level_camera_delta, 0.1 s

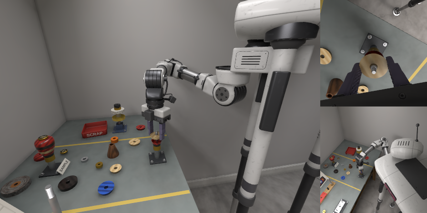R -21 302 513, 0 100 0, 76 0 -65, 49. Base. Camera 421, -1 33 94, 100 2 0

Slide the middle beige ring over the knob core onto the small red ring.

R500513500500500500513 B500500500
